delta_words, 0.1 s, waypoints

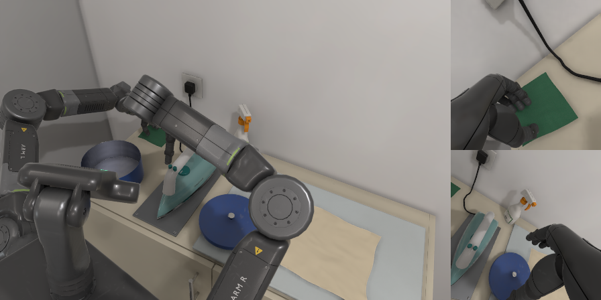R -77 539 597, 0 100 0, 58 0 81, 96, tips 15 -12 123, 21 106 124, 4 106 125, -13 107 122, -28 104 102. L -250 805 985, 0 100 0, -48 0 -88, 32, tips 15 -23 124, 21 -70 125, 4 -70 125, -12 -71 122, -27 -73 109. Camera 836, 3 68 74, 100 -4 0

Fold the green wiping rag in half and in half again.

R near 1 tipaway 0 L right 1 down 27 near 2 tipaway 0 close 1t500500500i500500499m500500500r500500500l500500500
